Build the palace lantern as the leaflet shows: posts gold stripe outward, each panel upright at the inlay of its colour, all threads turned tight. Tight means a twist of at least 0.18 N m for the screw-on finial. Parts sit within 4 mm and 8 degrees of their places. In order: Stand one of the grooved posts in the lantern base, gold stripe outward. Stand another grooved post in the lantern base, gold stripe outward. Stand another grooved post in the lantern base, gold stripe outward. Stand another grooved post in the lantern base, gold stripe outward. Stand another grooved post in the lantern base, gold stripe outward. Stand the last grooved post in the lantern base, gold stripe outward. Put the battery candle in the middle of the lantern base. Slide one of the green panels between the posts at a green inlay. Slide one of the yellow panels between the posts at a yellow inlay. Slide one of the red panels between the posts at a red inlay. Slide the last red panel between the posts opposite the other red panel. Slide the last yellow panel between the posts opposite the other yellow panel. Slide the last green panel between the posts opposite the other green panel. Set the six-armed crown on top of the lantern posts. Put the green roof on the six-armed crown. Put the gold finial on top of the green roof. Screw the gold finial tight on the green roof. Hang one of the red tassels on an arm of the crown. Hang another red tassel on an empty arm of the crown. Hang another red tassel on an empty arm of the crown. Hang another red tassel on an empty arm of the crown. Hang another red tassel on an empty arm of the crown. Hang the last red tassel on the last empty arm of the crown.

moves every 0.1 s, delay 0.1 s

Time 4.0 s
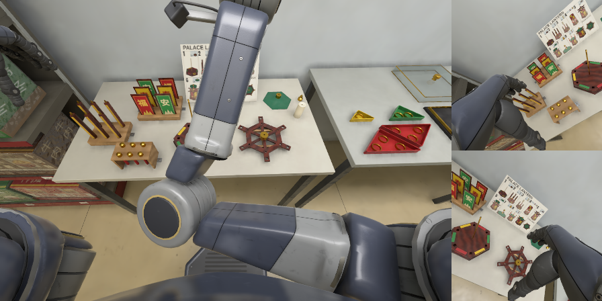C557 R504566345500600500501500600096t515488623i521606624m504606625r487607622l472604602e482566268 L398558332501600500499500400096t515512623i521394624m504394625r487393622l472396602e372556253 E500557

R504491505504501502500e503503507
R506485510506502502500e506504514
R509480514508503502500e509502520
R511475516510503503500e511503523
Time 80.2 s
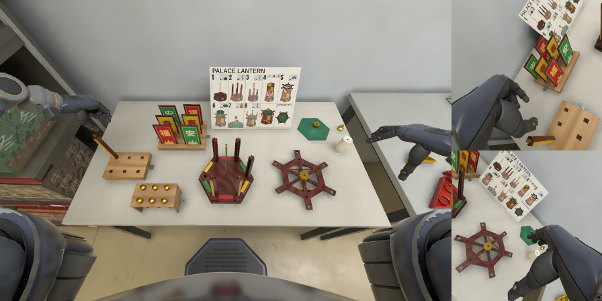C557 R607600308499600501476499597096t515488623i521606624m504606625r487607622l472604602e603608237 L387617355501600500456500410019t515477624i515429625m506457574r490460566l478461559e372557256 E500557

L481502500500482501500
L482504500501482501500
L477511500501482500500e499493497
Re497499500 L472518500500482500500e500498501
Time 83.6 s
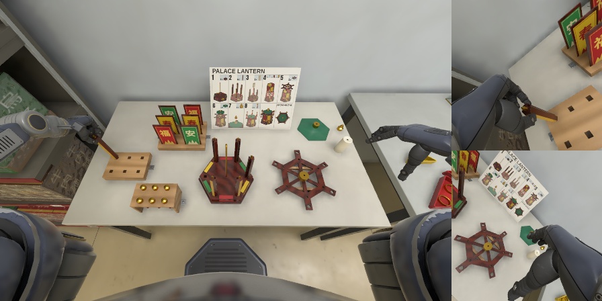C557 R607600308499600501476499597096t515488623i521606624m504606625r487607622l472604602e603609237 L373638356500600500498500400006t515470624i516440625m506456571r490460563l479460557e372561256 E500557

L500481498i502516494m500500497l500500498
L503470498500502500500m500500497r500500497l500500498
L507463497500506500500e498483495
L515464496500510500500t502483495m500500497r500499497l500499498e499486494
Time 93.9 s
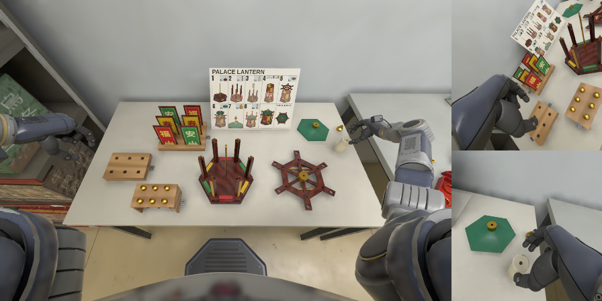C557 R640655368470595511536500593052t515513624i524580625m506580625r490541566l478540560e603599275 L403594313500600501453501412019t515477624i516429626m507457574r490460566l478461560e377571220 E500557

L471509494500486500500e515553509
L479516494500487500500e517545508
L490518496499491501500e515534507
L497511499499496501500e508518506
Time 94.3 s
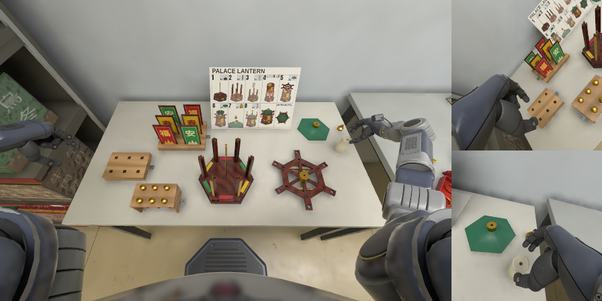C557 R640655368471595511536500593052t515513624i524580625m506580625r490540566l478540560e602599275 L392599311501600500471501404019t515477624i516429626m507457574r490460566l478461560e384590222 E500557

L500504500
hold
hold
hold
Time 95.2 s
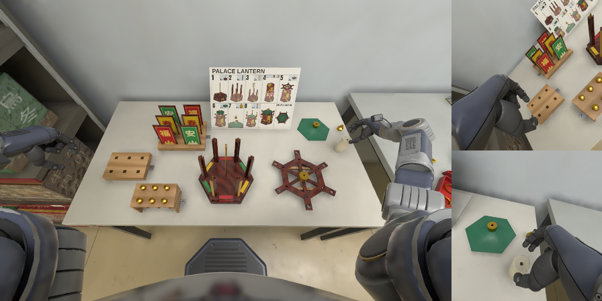C557 R640655368471595511536500593052t515513624i524580625m506580625r490540566l478540560e602599275 L392602311500600500473500404019t515477624i516429626m507457574r490460566l478461560e384592222 E500557

hold
R500501499
R500509500
R500518500
R499519500
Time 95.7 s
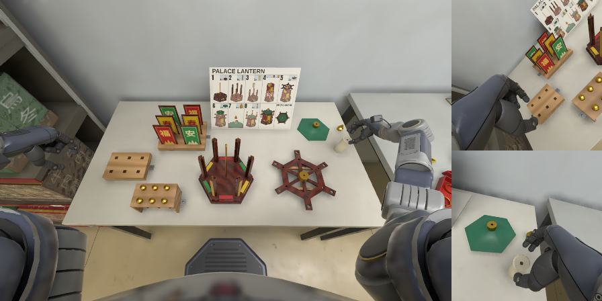C557 R640658368471595511536500593052t515513624i524580625m506580625r490540566l478540560e602598277 L392602311500600500473500404019t515477624i516429626m507457574r490460566l478461560e384592223 E500557

R500514499
R500507499
hold
hold
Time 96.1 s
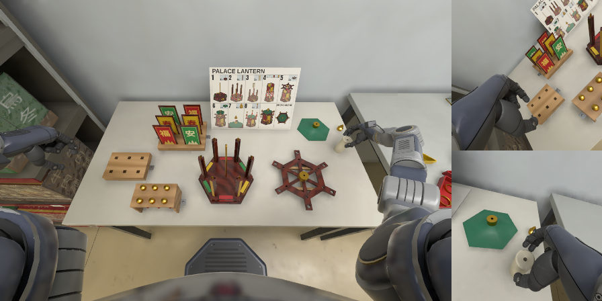C557 R640663368470595511536500593052t515513624i524580625m506580625r490540566l478540560e601598278 L392602311500600500473500404019t515477624i516429626m507457574r490460566l478461560e384592222 E500557

Rt500505500i500496500m501496500
Rt500506500i500495500m501495500
Ri500495500m500495500
Rt500504500i500495500m500495500
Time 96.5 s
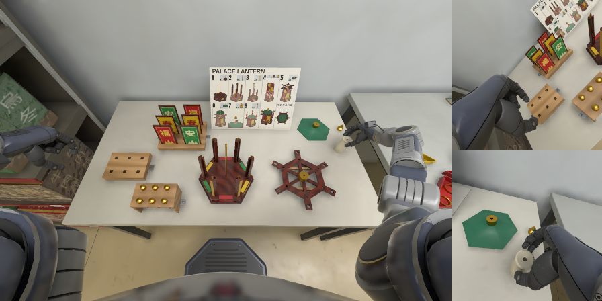C557 R640663368471595511536500593041t515519624i524575625m506575625r490541566l478540560e601598278 L392602311500600500473500404019t515477624i516429626m507457574r490460566l478461560e384592222 E500557

Rt500504500i500495500m500495500
Rt500504500i500495500m500495500
Rt500499500i500495500m500495500
Ri500495500m500500499
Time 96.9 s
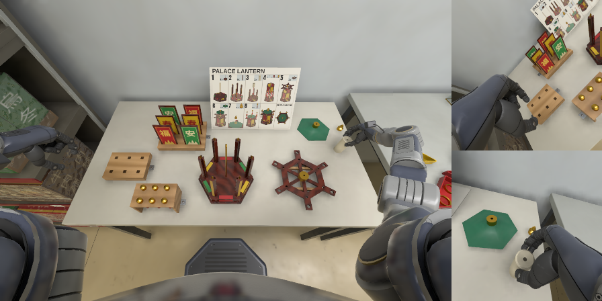C557 R640663368471595511536500593036t515519625i524569626m506570626r490540566l478540560e601598279 L392602311500600500473500404019t515477624i516429626m507457574r490460566l478461560e384592222 E500557

Ri500494500
Rt500502500i500499500m500499500
Rt500509499i500497499m500495500r500500499l501500499
Rt501516497i499495498m500492498r500500497l501500497
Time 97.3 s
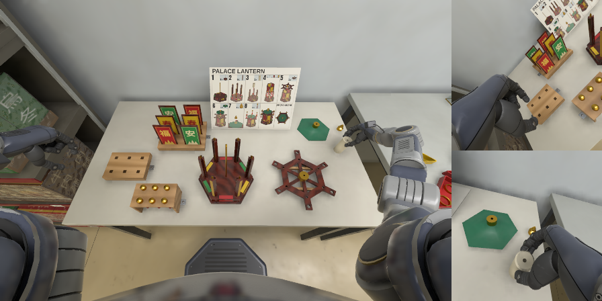C557 R640663368471595511536500593035t515519625i524568626m506570625r490540566l479540559e601598279 L392602311500600500473500404019t515477624i516429626m507457574r490460566l478461560e384592222 E500557

R499498498t501519496i499491498m499491497
R496488498t501515497i499493498m499493497r500500497
R492477497500499500500r500500497l500500498
R479472493500497500500t501515497m500493498l500500498
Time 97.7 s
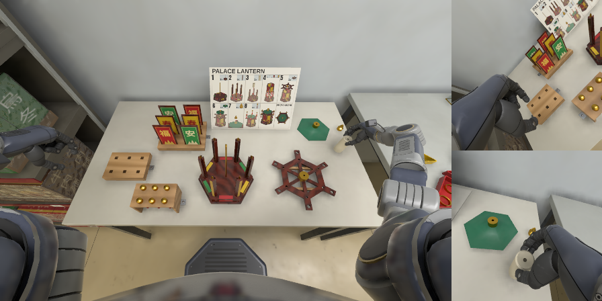C557 R638658367471595511535500594033t515520624i524567625m506569625r490540562l479540556e601600274 L392602311500600500473500404019t515477624i516429626m507457574r490460566l478461560e384592222 E500557

R466472489500495500500t501518496i499492498m500492498r500500497l500500498
R458473487500492500500t502520495i499491497m500491497r500500497l500501498 L500500499
R455474487500490500500l500501498e495514481
R454475487500490500500r500501497l500501498
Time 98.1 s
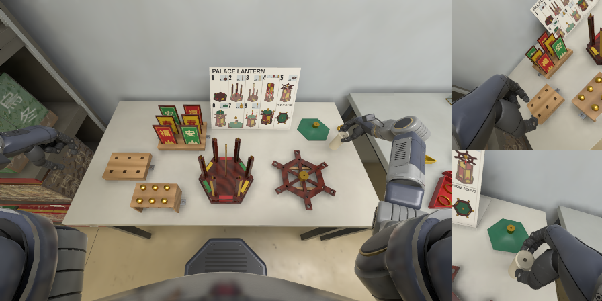C557 R621646363471595508525499597032t515521624i524567625m506569625r490540559l479541553e598609264 L392602311500600500473500404019t515477624i516429626m507457574r490460566l478461560e384592223 E500557

R455475487500491500500m500490497l500501498
R455476487500491500500
R454476487500491501500r499501499l500501499
R454475487499492501500
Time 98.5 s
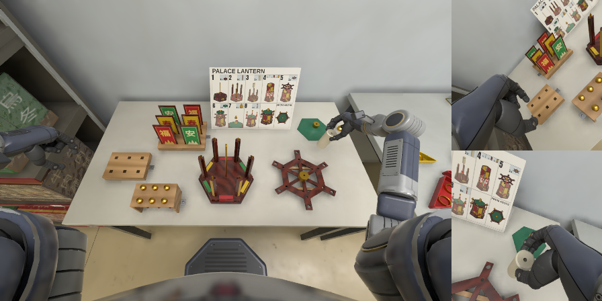C557 R601636357470595505512499599032t516521624i524567625m506569625r490541557l478542552e594614259 L392602311500600500473500404019t515477624i516429626m507457574r490460566l478461560e384592223 E500557

R454476486499492500500e497503497
R454476486500491500500t501519496r500502499
R455476487500491500500
R455476487499492500500
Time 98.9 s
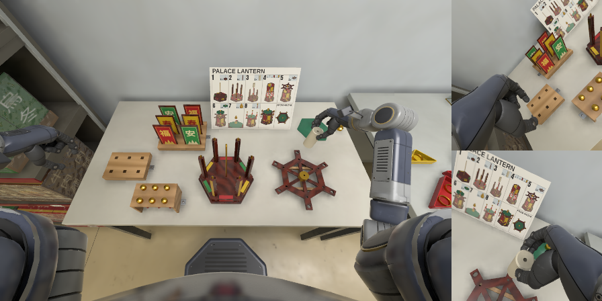C557 R581625352471596501500499600032t516521624i524567625m506569625r490543556l478542551e592615258 L392602311500600500473500404019t515477624i516429626m507457574r490460566l478461560e384592223 E500557

R455476487499492500500
R454476487500492500500
R455475486500492500500e502495512
R455475486500492500500e504492515
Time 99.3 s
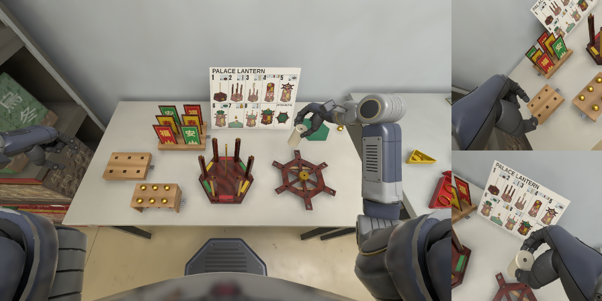C557 R560615346472596497488500599032t516521624i524567625m506569625r490543556l478542551e592615263 L392602311500600500473500404019t515477624i516429626m507457574r490460566l478461560e385592223 E500557

R455476487500492500500e502491519
R455476487500492500500e501490523
R455476486500492500500e500488526
R455476486500492500500
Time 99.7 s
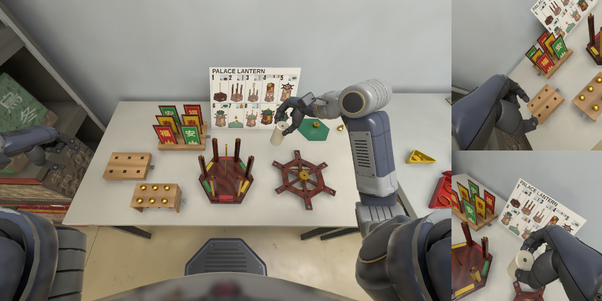C557 R540605341474596494476500597032t516521624i524567625m506569625r490543556l478542551e592610273 L392602311500600500473500404019t515477624i516429626m507457574r490460566l478461560e385592223 E500557

R456476486500492500500
R456475487500492500500
R455475487500492500500
R455477486500490500500e486477535
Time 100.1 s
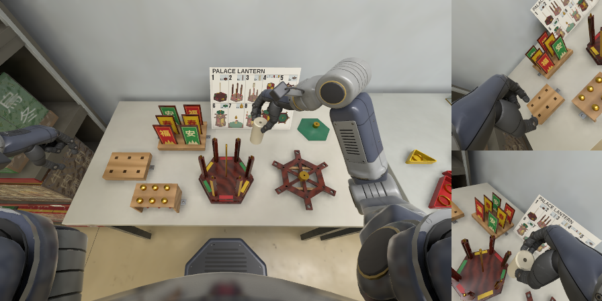C557 R520594335475596491465500594032t516521624i524567625m506569625r490543556l478542551e588602288 L392602311500600500473500404019t515477624i516429626m507457574r490460566l478461560e385592223 E500557

R456479486501488500500
R460485487500491500500
R465492489500495500500
R479501493
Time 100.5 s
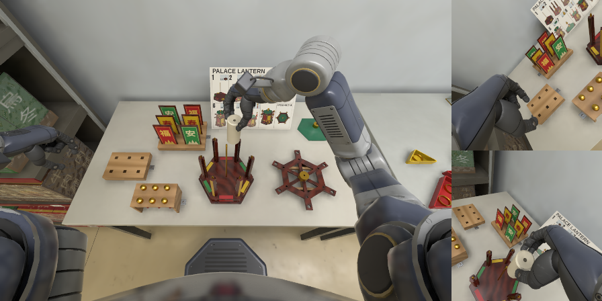C557 R502587330478597488452500588032t516521624i524567625m506569625r490543556l478542551e580593300 L392602311500600500473500404019t515477624i516429626m507457574r490460566l478461560e385592222 E500557

R493509496
R501508498
hold
hold
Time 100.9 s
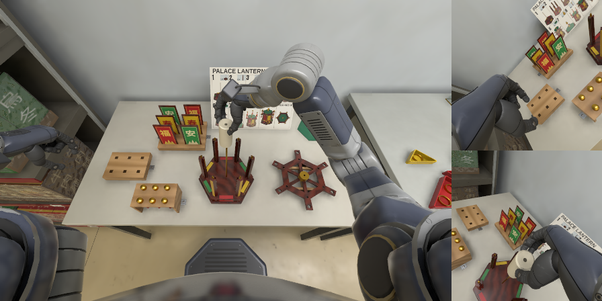C557 R500590330477597488452500588032t516521624i524567625m506569625r490543556l478542551e579595299 L392602311500600500473500404019t515477624i516429626m507457574r490460566l478461560e385592223 E500557

hold
hold
hold
R502500498
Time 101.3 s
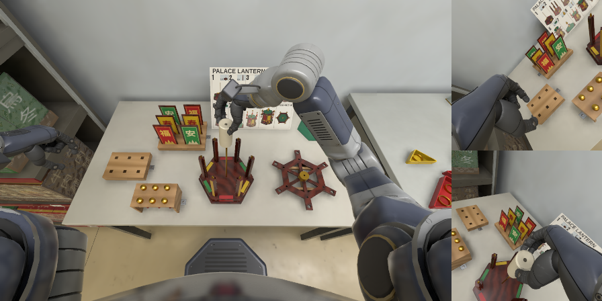C557 R500590330477597488452500588032t516521624i524567625m506569625r490543556l478542551e579595299 L392602311500600500473500404019t515477624i516429626m507457574r490460566l478461560e385592222 E500557

hold
R502500499
hold
hold
R502501498
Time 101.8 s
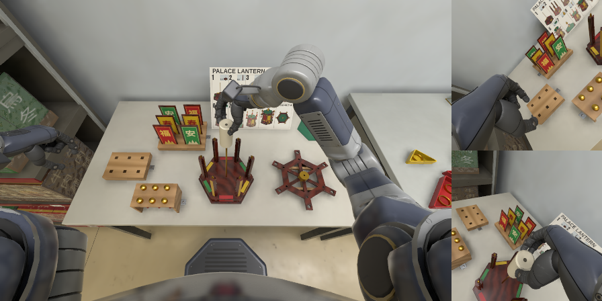C557 R500590330477597488452500588032t516521624i524567625m506569625r490543556l478542551e579596299 L392602311500600500473500404019t515477624i516429626m507457574r490460566l478461560e385592223 E500557

R503502498
R502502498
R501503498
R501504499
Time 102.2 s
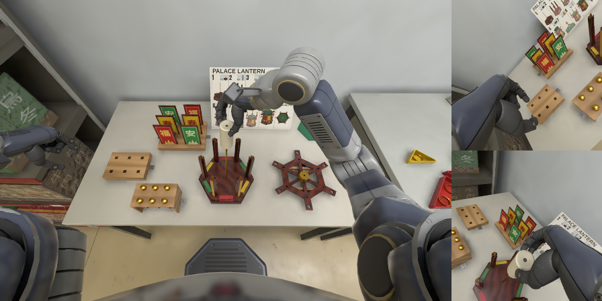C557 R500592329477597488452500588032t516521624i524567625m506569625r490543556l478542551e579597298 L392602311500600500473500404019t515477624i516429626m507457574r490460566l478461560e385592223 E500557

R502505499
R502509499t500520495i498491498m500490496
R501514499
R501523498e504515484
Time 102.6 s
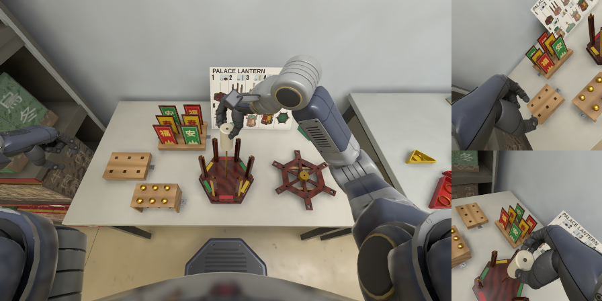C557 R500596330477597488452500588032t515521624i524567625m506569625r490543556l478542551e580600295 L392602311500600500473500404019t515477624i516429626m507457574r490460566l478461560e385592222 E500557

R501531498e505520478
R501535499500500501500e503523474
R501535499
R501535499
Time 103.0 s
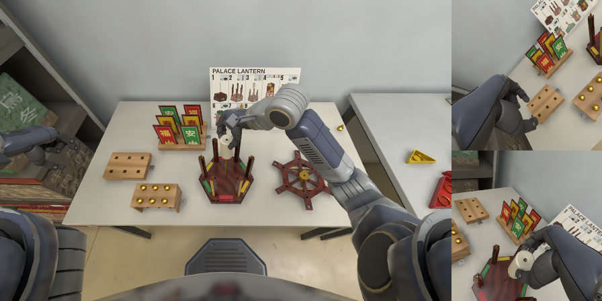C557 R500611330477596487452500588032t515521624i523567625m506569625r490543556l478542551e581610284 L392602311500600500473500404019t515477624i516429626m507457574r490460566l478461560e385592223 E500557

R501535499
R501535499
R501536499e498515474
R501535499
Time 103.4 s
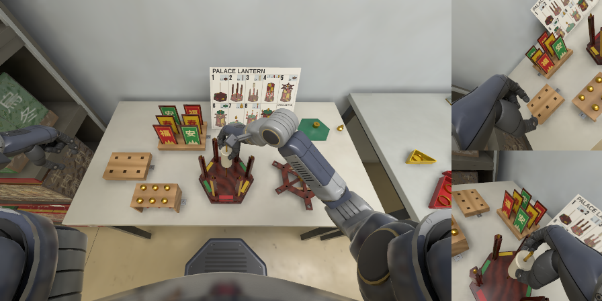C557 R500630330477596487452500588032t515521624i523567625m506569625r490543556l478542551e579618272 L392602311500600500473500404019t515477624i516429626m507457574r490460566l478461560e385592223 E500557

R502535499
R501535499
R501534499
R501532499
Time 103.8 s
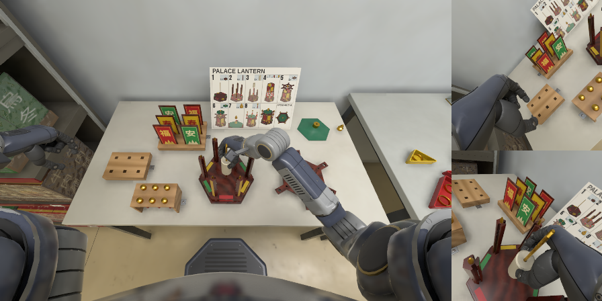C557 R500643330477596487452500588032t515521624i523567625m506569625r490543556l478542551e576623261 L392602311500600500473500404019t515477624i516429626m507457574r490460566l478461560e385592223 E500557

R501528499e495505484
R501520499
R501512499
R501505498
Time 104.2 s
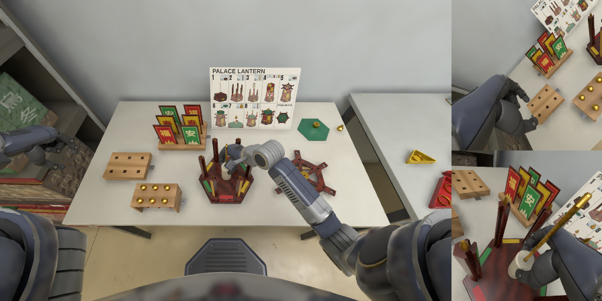C557 R500653330477596487452500588032t515521624i523567625m506569625r490543556l478542551e574625256 L392602311500600500473500404019t515477624i516429626m507457574r490460566l478461560e385592223 E500557

Rt502520495m500489496
hold
hold
Rt501510498i499496499m500495498 Lt500496500i500505500
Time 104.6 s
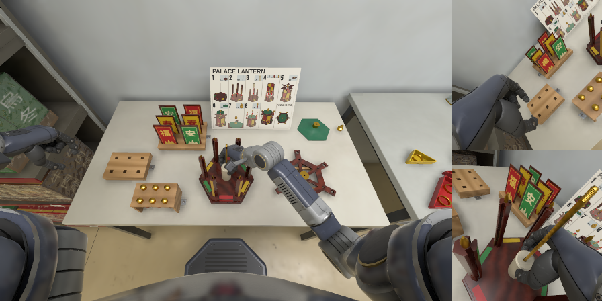C557 R500653330477596488452500588032t515521624i523567625m507569625r490543556l478542551e573625255 L392602311500600500473500404019t515477624i516429626m507457574r490460566l478461560e385592223 E500557

Rt499500500i500499500m499500500
Rt500499500i500502500m500502500 Lt499496500
Rt500498500i500503500m500503500 Lt500498500i500503499
Rt500497500i500504500m500504500 Lt500492499i500508498m500500498r500500498l501499498
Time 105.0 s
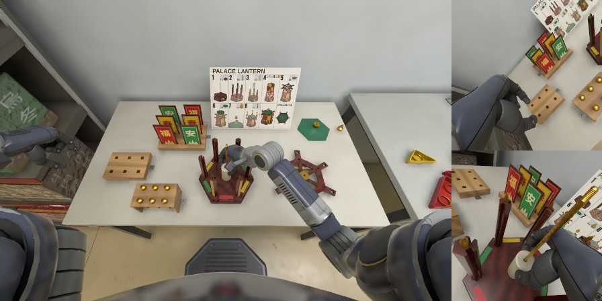C557 R500653330477596487452500588037t515519624i524569625m507571625r490543556l478542551e573625255 L392602311500600500473500404012t515473624i516434625m507457574r490460566l478461560e385592223 E500557

Rt500493500i500509500m500508500r500499502l500499501 Lt500499500i500502500m500499500r500499500l501500500
Rt500494500i500509500m500508500r500496504l501498505 Lt500493498i500507498m500500498r500500499l500499499
Rt500497500i500507500r500499505l500499503 Lt499503501i499496501m500500501r500500501l500500501
Rr500499503l501498505 Lt500503501
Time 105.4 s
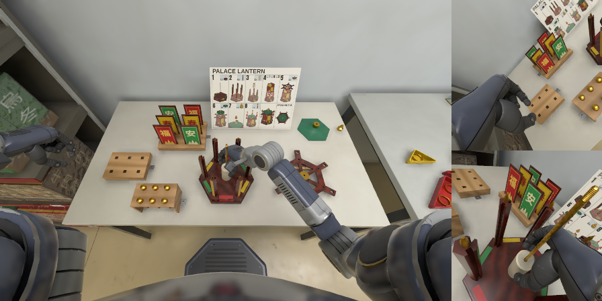C557 R500653330477596487452500588051t515513624i524579625m507580625r490541560l478540555e573625255 L392602311500600500473500404004t515468623i516440624m507457573r490460565l479461559e385592223 E500557

Rr500501504l500499504
R501493499i500501500 L506501503501499500500e502507507
R501482499r500501503 L514504511e505517519
R501472500r500500502l501500501 L524508521500498500500e506522531
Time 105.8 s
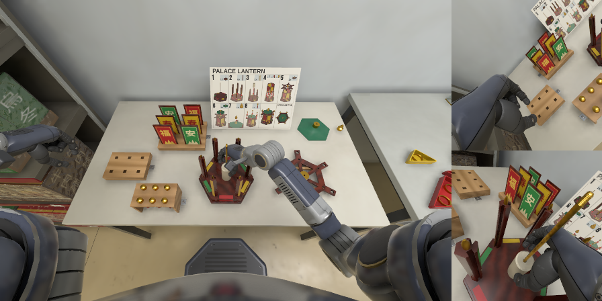C557 R500650330477596488452500588052t515513624i524580625m507580625r490542563l478539558e574625257 L395603314500600500474501404011t515472625i515435625m507457574r490460566l479461560e386596227 E500557

R501465500l501500501 L532511529500496500500e504517534
R501462500r500499501 L536513534500496501500
R501461499r500499501 L538513534500496501500
R508463499 L538513534501496500500
